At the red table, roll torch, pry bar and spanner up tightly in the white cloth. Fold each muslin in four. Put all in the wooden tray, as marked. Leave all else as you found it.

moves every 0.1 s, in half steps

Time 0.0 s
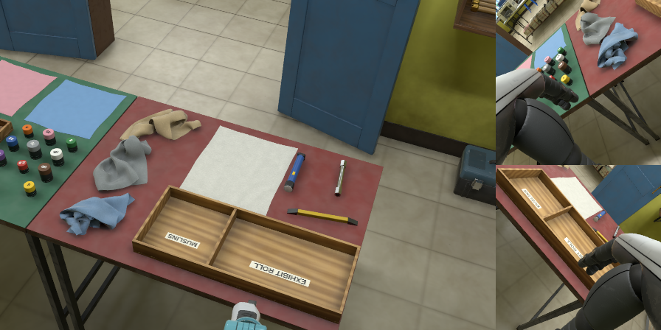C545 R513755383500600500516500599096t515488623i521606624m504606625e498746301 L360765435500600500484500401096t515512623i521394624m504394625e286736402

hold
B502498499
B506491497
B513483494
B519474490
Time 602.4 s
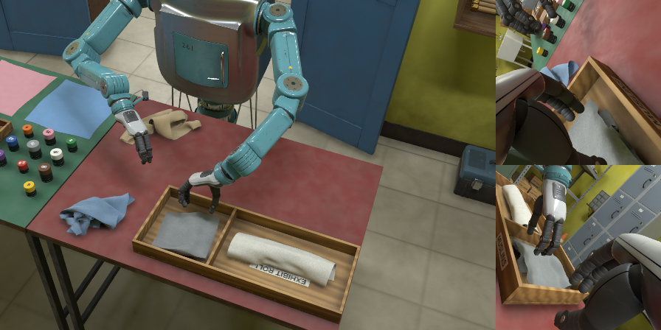C545 R443783538520591463543458420036t515522625i521572626m504572625e381766632 L485799507489597477594503467060t515491624i521416625m504416625e546743568

L500526497
L500526500
L500526500
L500526500e490506500
L500526500e490506500
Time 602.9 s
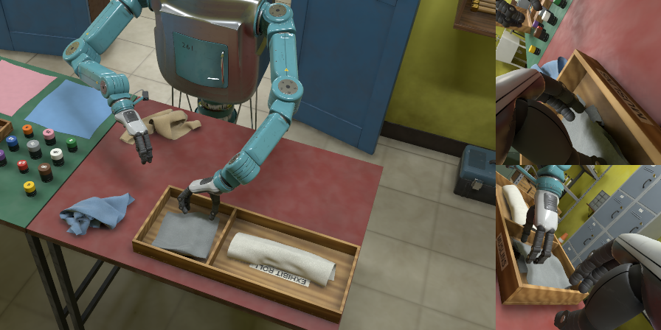C545 R443783538520591463543458420036t515522625i521572626m504572625e381766632 L485806507489597477594502466060t515491624i521416625m504415625e542746568

L499524498e490508500
L500522500
L500516500
L500508500
L500504500
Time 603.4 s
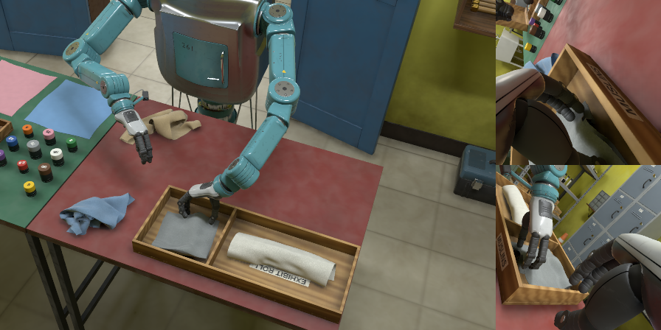C545 R443783538520591463543458420036t515522625i521572626m504572625e381766632 L485810507489597477594503466060t515491624i521416625m504415625e540748568

hold
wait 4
L500502500
L500504500
L500506500
hold
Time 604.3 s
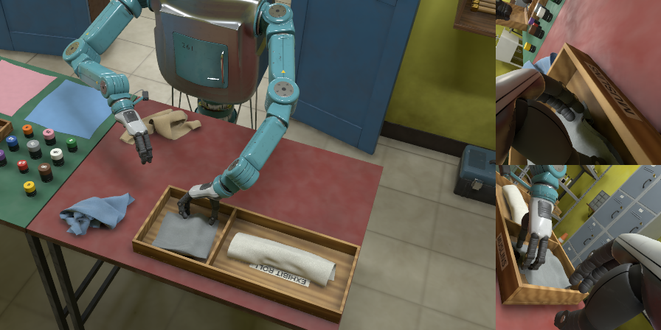C545 R443783539520591463543458420036t515522625i521572626m504572625e381766632 L485810507489597477594502466060t514491624i521416625m504415625e540748569

L501506502t501500500
L500508500
L500500500
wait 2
Lt501500501
hold
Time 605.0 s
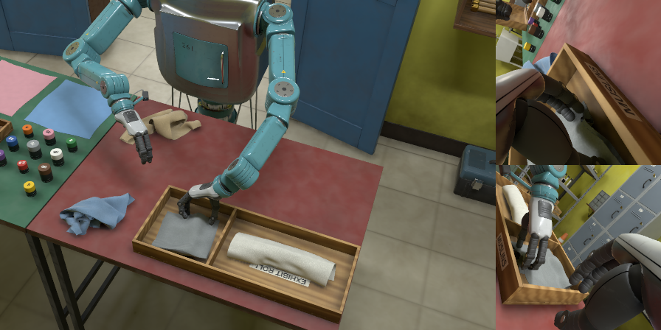C545 R443783538520591463543458420036t515522625i521572626m504572625e381766632 L485810507489597477594502466060t515491624i521416625m504415625e540748569

Lt502500501
hold
Lt502501500i500499500m500499500
hold
Lt502503499i500497500m500498500
L498502501m500498500
L498504501500502500500t501503500
L498502501t501505500i500498500m500497500
L497502503500500500500t501503500i500499500m500499500
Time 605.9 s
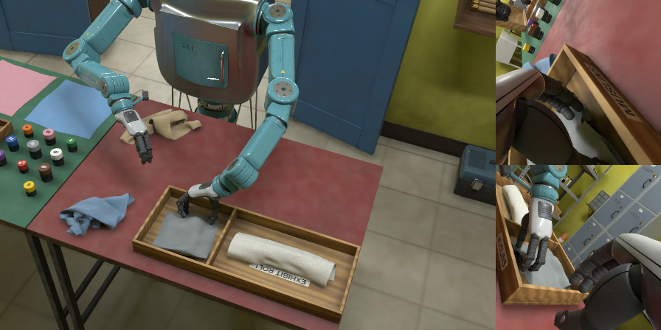C545 R443783539520591463543458420036t515522625i521572626m504572625e381766632 L484810507489597477594502465067t515494624i521413625m504413625e540748569

Lt501505500i500497500m500497500
L497502500t501503500i500499500m500499500
L497502500t501506500i500496500m500496500
L496502501t501504500i500498500m500498500
Lt501506500i500496500m500496500
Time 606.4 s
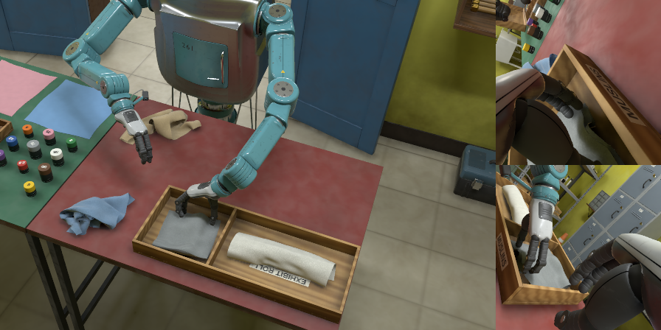C545 R443783538520591463543458420036t515522625i521572626m504572625e381766632 L483811507489597476594502465076t515500624i522409625m504409625e540748569

L497502503t501504500
L496502501t501505500i500496500m500496500
hold
L497502500
hold
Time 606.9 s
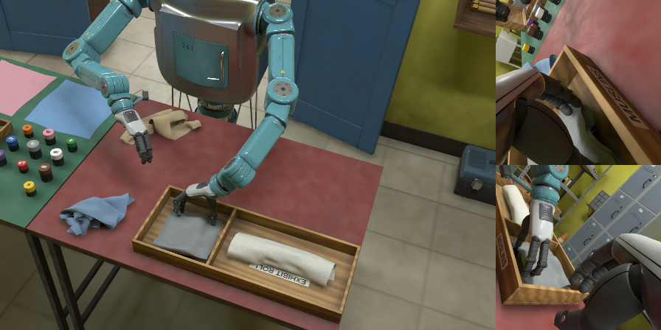C545 R443783539520591463543458420036t515522625i521572626m504572625e381766632 L482811508490597476594502465086t515505624i522405625m504405625e539749569

Lt501500500
Lt501499500
Lt501498500
hold
Lt501497500
hold
L498500501t500497500
L498494501t500497500
L500488500t500497500
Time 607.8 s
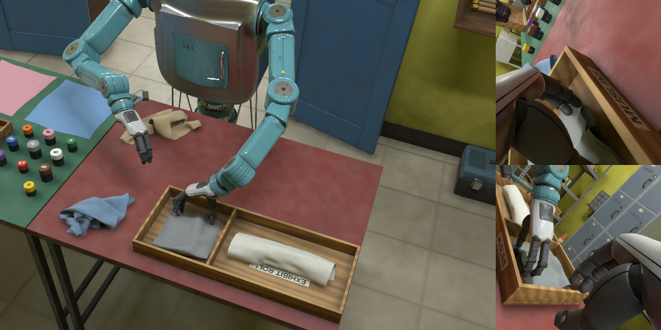C545 R443783538520591463543458420036t515522625i521572626m504572625e381766632 L482810508490597477594502465082t515502624i522405625m504405625e540748569

L500480500
L498476501
L500470503
L499466506504498499500t500494501i500504500m501504500
L501460507512496498500i500505500m501505500
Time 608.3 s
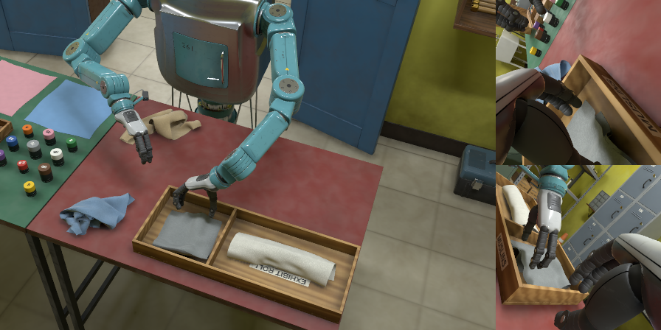C545 R443783538520591463543458420036t515522625i521572626m504572625e381766632 L482803509490597479594502466077t515499624i522407625m504406625e543745568

L499458511517496499500t500493500m500505500
L497458513516496500500i500505500m500505500
L499468511511496501500t500497500i500505500m500505500
L499482506506498501500t499500500i499500500m500501500
Lt500494500i499503500m500502500
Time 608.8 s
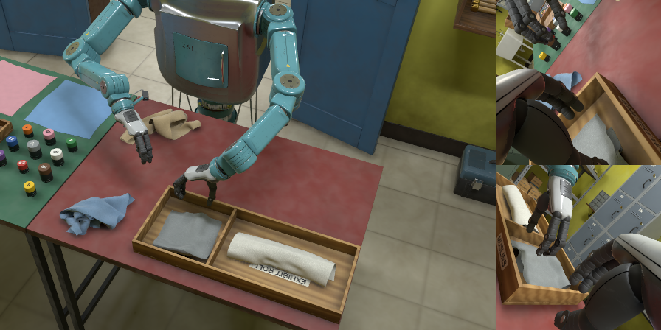C545 R443783538520591463543458420036t515522625i521572626m504572625e381766632 L482795511490599488595506469066t515493624i521412626m504413625e543741567

L500500500t499500500i499500500m499500500
Lt500495500i500504500m500502500
Lt500502500i500501500
L502506499t500501500
L505516496496502498500
L507526492492502499500
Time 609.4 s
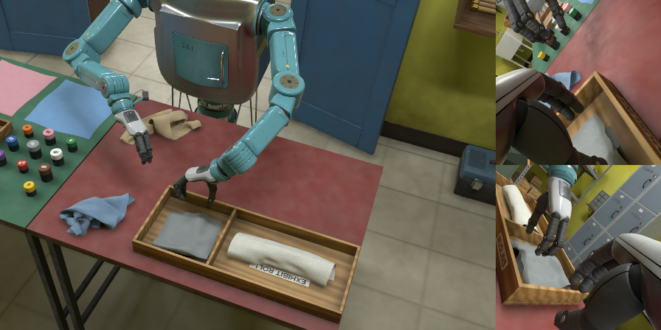C545 R443783538520591463543458420036t515522625i521572626m504572625e381766632 L483796511491599487595505469062t515491624i521415625m504414625e543742567

L508534491489504499500
L510540490489506499500
L510542490487504497500
L510536490490504498500e500508503
L509526492492504499500e498504501
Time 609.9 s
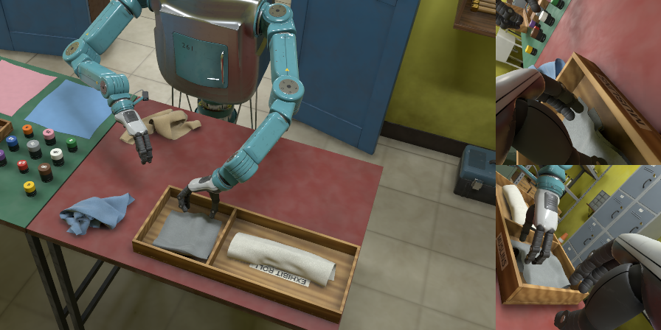C545 R443783538520591463543458420036t515522625i521572626m504572625e381766632 L485806508492597478594500465062t515491624i521415625m504414625e543746568

L503514495e498504501
hold
L500502500
hold
hold
hold
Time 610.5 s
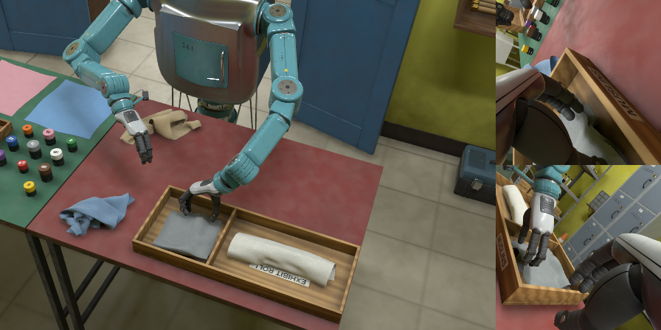C545 R443783538520591463543458420036t515522625i521572626m504572625e381766632 L486808507491597476593499464062t515491624i521415625m504414625e543746568

L500504500
L500506500
L498506501
L500504500
L500504500
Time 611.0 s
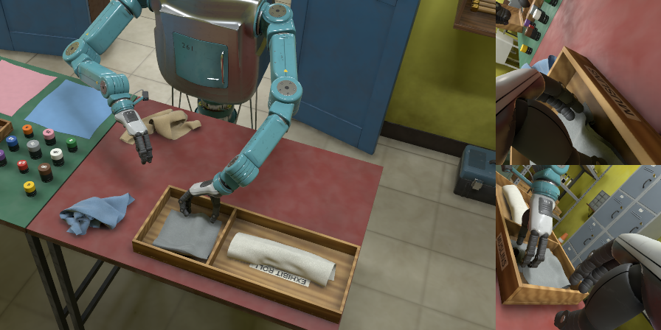C545 R443783538520591463543458420036t515522625i521572626m504572625e381766632 L486809507491597476593499464062t515491624i521415625m504414625e542747568

L500506500
L500506500499500498500
L500506500
L500504500
L500506500
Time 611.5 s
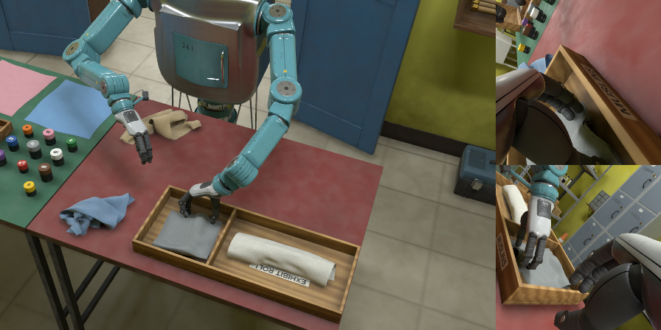C545 R443783538520591463543458420036t515522625i521572626m504572625e381766632 L485810507492597475593499464062t515491624i521415625m504414625e542748568

L500506500
L500506500i501500500
L500508500
L500500500
hold
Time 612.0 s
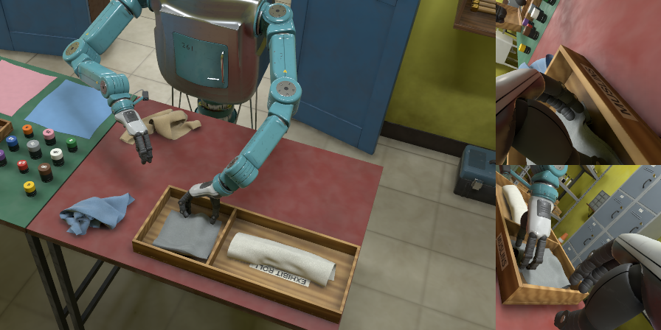C545 R443783538520591463543458420036t515522625i521572626m504572625e381766632 L485810507491597476593499464062t515492624i521415625m504414625e542748568

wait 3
Li500499500
hold
L502500499
L502498499
L500494500
L500494500
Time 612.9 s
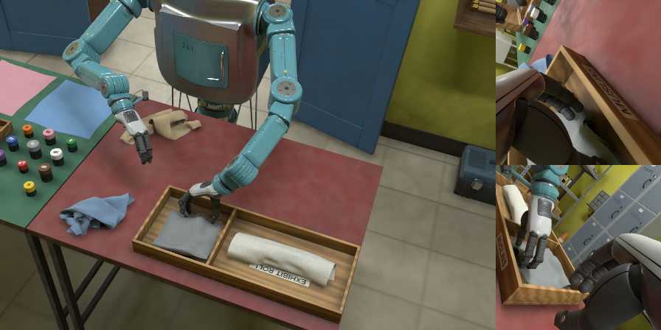C545 R443783538520591463543458420036t515522625i521572626m504572625e381766632 L486810507492597475593499464062t515492624i521414625m504414625e542748568

L501496502498504504500
L501500502498508507500i500501500
L503502500497506505500
L500502500498504501500
hold
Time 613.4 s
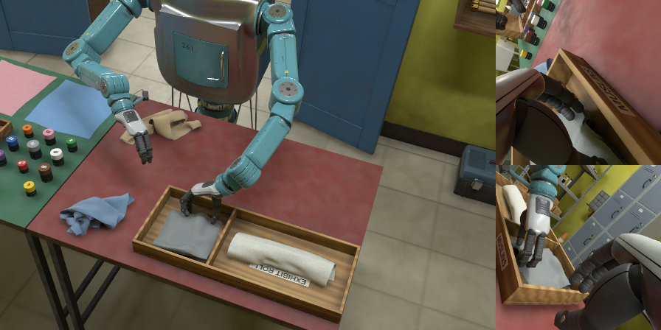C545 R443783538520591463543458420036t515522625i521572626m504572625e381766632 L486810507488596474592501460062t515492624i521415625m504414625e543748569

hold
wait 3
L500502500
L500504503
L500506503
L500506500
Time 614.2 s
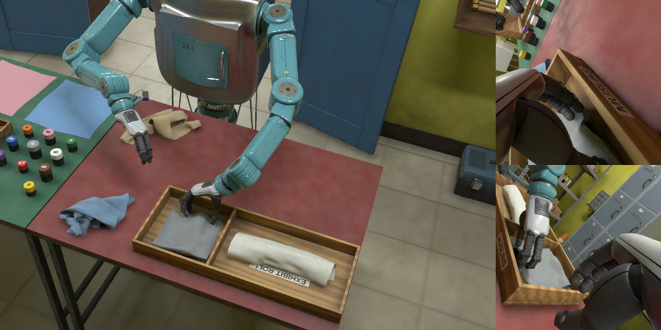C545 R443783538520591463543458420036t515522625i521572626m504572625e381766632 L486810508488596474592501460062t515491624i521415625m504414625e543749569

L500504500
L500504500
L500506500
L500508500
Li500499500
L500500500t501500500
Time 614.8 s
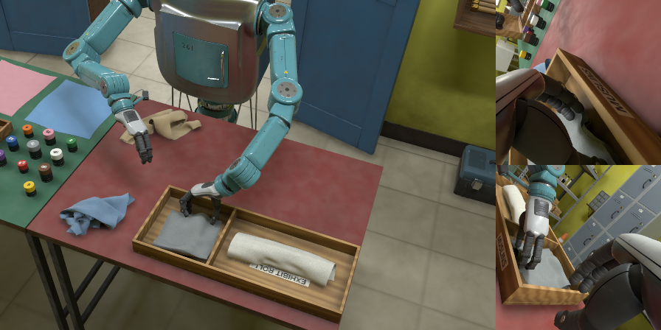C545 R443783539520591463543458420036t515522625i521572626m504572625e381766632 L486811508488596474592501460062t514492624i521415625m504414625e542749569

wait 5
L502502499
hold
L500504500
Lt501501500
hold
L500506500
Lt501502500i501499500m500499500
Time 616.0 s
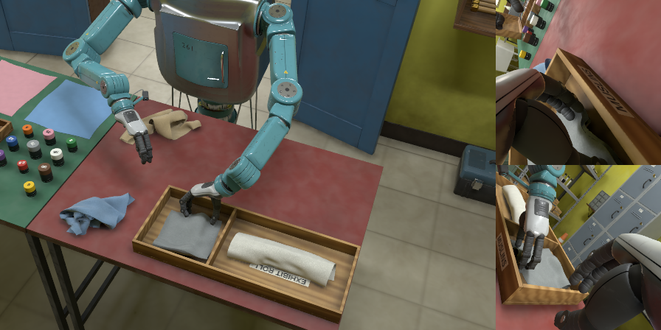C545 R443783539520591463543458420036t515522625i521572626m504572625e381766632 L486811508488596474592501460063t515492624i521414625m504414625e542749569

L499504498t501503500i501498500
L497504500t501504500i501496500m500497500
L496506501t501504500
L497504503t501505500i500496500m500497500
L497504503t501505500i500496500m500498500
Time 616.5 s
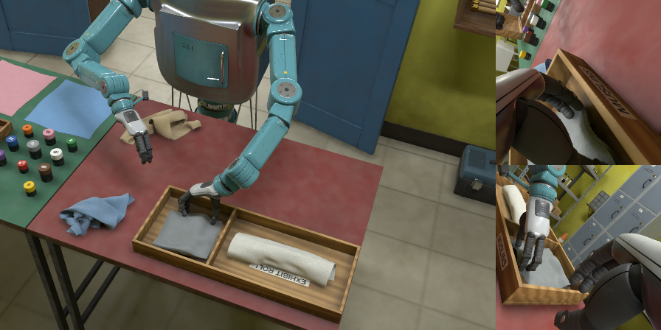C545 R443783539520591463543458420036t515522625i521572626m504572625e381766632 L485811508488596474592501460071t515497624i521411625m504411625e542749569

L497506503t501505500i500495500m500497500
L497504503t501505500i500495500m500497500
L497504503t501505500i500494500m500496500
L496504501
L496506501t501504500i500495500m500497500
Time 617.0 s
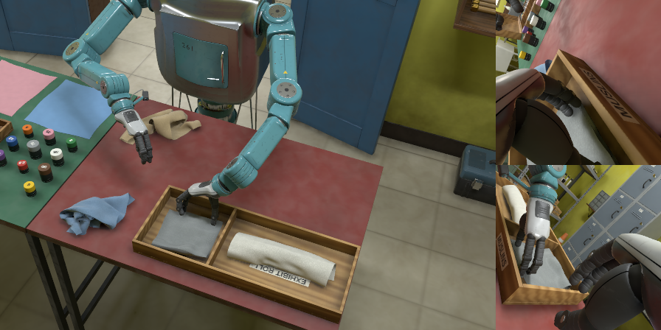C545 R443783539520591463543458420036t515522625i521572626m504572625e381766632 L484811508488596474592501460082t515502624i521404625m504406625e542749569

L496504501
L497504503t501504500i500496500m500497500
L497504503i500497499
L497504500t501504499i500497499m500497500
L497504500
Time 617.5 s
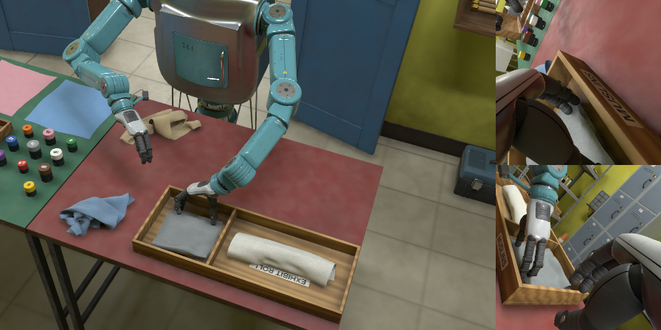C545 R443783539520591463543458420036t515522625i521572626m504572625e381766632 L483811509488596474592500460091t515507624i521399625m504403625e542749569

L496504501
L498504501501500502500t501501500i500502500m500499500
Li500503501
Lt501499501
Lt501498501
